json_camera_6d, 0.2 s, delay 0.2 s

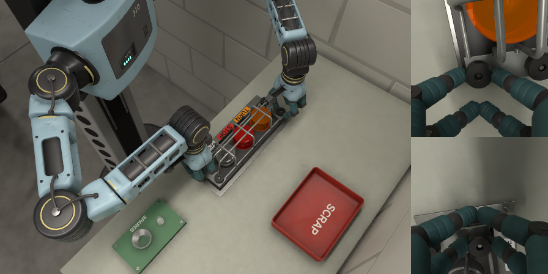R -22 85 966, 5 49 87, -64 -65 41, 0, tips 19 -9 128, 19 5 126, -19 18 131, -19 -18 131. L 232 -88 1050, 5 50 87, -64 -65 41, 20, tips 19 17 131, 19 -19 131, -19 -6 128, -19 6 128. Base. Camera 927, -5 -50 -87
{"right": {"position": [-0.022, 0.085, 0.966], "rotation": [-0.769, 0.574, -0.283, -0.638, -0.653, 0.409], "gripper": 0.000, "thumb": [0.019, -0.009, 0.128], "index": [0.019, 0.005, 0.126], "middle": [-0.019, 0.018, 0.131], "ring": [-0.019, -0.018, 0.131]}, "left": {"position": [0.232, -0.088, 1.050], "rotation": [-0.769, 0.575, -0.281, -0.637, -0.651, 0.412], "gripper": 0.020, "thumb": [0.019, 0.017, 0.131], "index": [0.019, -0.019, 0.131], "middle": [-0.019, -0.006, 0.128], "ring": [-0.019, 0.006, 0.128]}, "base": [0.000, 0.000, 0.000]}

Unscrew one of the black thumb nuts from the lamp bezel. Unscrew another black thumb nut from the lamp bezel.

{"right": {"position": [-0.025, 0.082, 0.967], "rotation": [-0.861, 0.462, -0.214, -0.507, -0.733, 0.453], "gripper": 0.027, "thumb": [0.019, -0.021, 0.131], "index": [0.019, 0.022, 0.131], "middle": [-0.019, 0.023, 0.131], "ring": [-0.019, -0.022, 0.131]}, "left": {"position": [0.234, -0.086, 1.049], "rotation": [-0.861, 0.463, -0.212, -0.506, -0.735, 0.451], "gripper": 0.029, "thumb": [0.019, 0.022, 0.131], "index": [0.019, -0.024, 0.131], "middle": [-0.019, -0.011, 0.128], "ring": [-0.019, 0.011, 0.128]}, "base": [0.000, 0.000, 0.000]}
